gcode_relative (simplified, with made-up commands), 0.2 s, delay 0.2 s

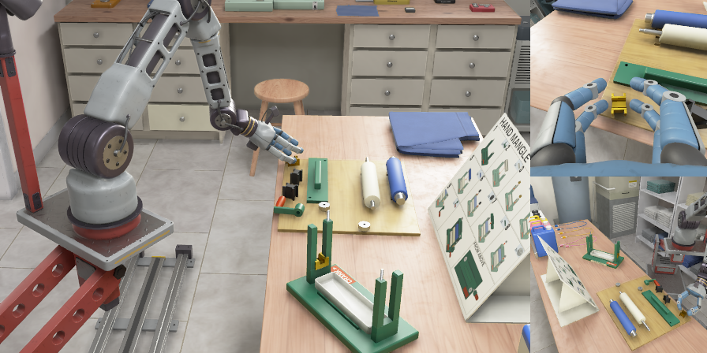R 909 -89 54, 65 -50 -57, -61 -79 0, 32, tips 19 -24 147, 18 24 147, -18 25 146, -18 -24 146. Base. Camera -551 -1165 947, 68 55 -47, 63 -78 -1

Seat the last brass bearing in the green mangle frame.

G91 G1 X0.7 Y0.0 Z-0.7 A0.0 B0.0 C0.0 S31.9
